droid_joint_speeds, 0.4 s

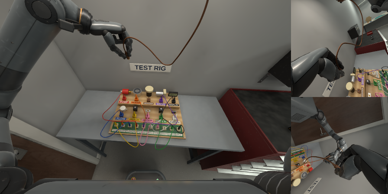R joints 96 75 -25 98 132 -89 -43, 442 -122 685, 50 23 -83, -28 95 10, 7, tips 16 34 123, 25 58 124, 6 57 125, -14 43 56. L joints 53 65 -15 121 103 -68 7, 511 77 468, 6 -36 -93, -49 81 -34, 3, tips 17 -36 124, 24 -54 125, 6 -57 125, -14 -43 56. Torso joints 750. Base. Head 0 49. Camera 128 0 642, 66 0 -75, 0 -100 0

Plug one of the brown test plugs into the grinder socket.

[-0.15, 0.15, -0.19, 0.15, 0.12, -0.12, 0.40, 1.00, 0.000, 0.000, 0.000, 0.000, 0.000, 0.000, 0.000, 0.000, 0.000, 0.000, 0.000, 0.000, 0.04, 0.02, 0.25, -0.10, 0.02, 0.07, -0.21, 1.00, 0.000, 0.000, 0.000, 0.000, 0.002, -0.002, 0.000, 0.000, 0.000, 0.000, 0.000, 0.000, 0.003, 0.000, 0.000, 0.000, 0.00, 0.00]
